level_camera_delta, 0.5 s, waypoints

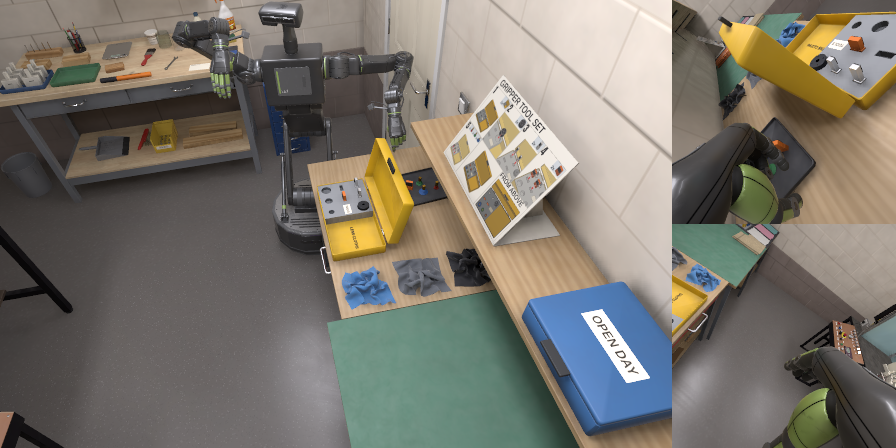R -474 891 1603, 0 100 0, 0 0 -100, 96, tips 15 -12 123, 21 106 124, 4 106 125, -13 107 122, -28 104 102. L 194 1256 1648, 6 100 0, -4 1 100, 17, tips 15 -24 124, 16 -68 125, 6 -43 74, -10 -40 65, -21 -39 59. Base. Camera 1397, -4 73 68, 100 6 0

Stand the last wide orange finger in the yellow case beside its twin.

R500500499 L572536394496539470503t500502500i500497500m500499501r500500501l500500500 B500500500
